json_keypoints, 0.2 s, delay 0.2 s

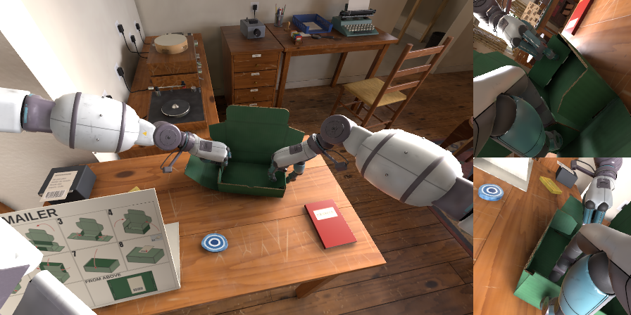R 642 107 834, -3 5 -100, -38 92 6, 12, tips 21 37 152, 23 83 154, 9 55 83. L 614 330 827, 45 -3 -89, -34 92 -20, 0, tips 22 -46 152, 26 -63 155, 9 -56 78. Base. Head 29 48. Camera 184 37 1439, 58 32 -75, 48 -88 0
{"right": {"points": [645.7, 100.2, 953.9, 648.2, 91.9, 833.2, 636.1, 121.7, 835.2], "thumb": [21.5, 36.5, 152.0], "index": [23.2, 83.0, 154.3], "middle": [8.7, 55.3, 82.7]}, "left": {"points": [560.2, 333.5, 934.7, 610.5, 339.1, 825.4, 617.4, 320.7, 829.5], "thumb": [22.1, -46.5, 152.4], "index": [26.0, -62.7, 154.6], "middle": [8.9, -56.2, 78.2]}, "base": [0.0, 0.0, 0.000], "head": [0.498, 0.846]}

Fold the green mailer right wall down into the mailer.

{"right": {"points": [655.4, 75.0, 943.1, 646.8, 94.2, 824.5, 639.6, 112.1, 829.6], "thumb": [22.6, 46.1, 149.6], "index": [25.2, 67.6, 150.8], "middle": [8.7, 54.3, 84.0]}, "left": {"points": [560.6, 332.4, 930.0, 610.0, 337.4, 820.3, 616.8, 319.1, 824.4], "thumb": [33.9, -72.4, 142.3], "index": [30.1, -36.0, 142.9], "middle": [9.0, -56.2, 78.1]}, "base": [-0.1, 0.0, 0.000], "head": [0.496, 0.844]}
